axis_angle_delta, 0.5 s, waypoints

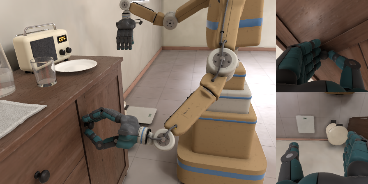R 662 -241 771, -1 0 -100, 0 100 0, 156, tips 0 -96 181, 43 93 184, 14 93 184, -14 93 184, -43 93 184. L 514 662 662, 99 -3 10, 10 53 -84, 23, tips 0 34 179, 43 -15 183, 14 -15 183, -14 -15 183, -43 -15 183. Camera 153 1272 1080, 26 -88 -40, -96 -27 -5

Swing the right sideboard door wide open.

right position: -0.2 0.0 0.1; rotation: -0.37 -0.93 0.00 0.6
left position: -9.6 -1.8 -0.1; rotation: 0.70 -0.13 0.70 13.5; gripper: 0.8; thumb: 0.0 -2.5 -0.9; index: 0.0 1.0 -0.4; middle: 0.0 1.2 -0.5; ring: 0.0 1.2 -0.5; little: 0.0 1.0 -0.4
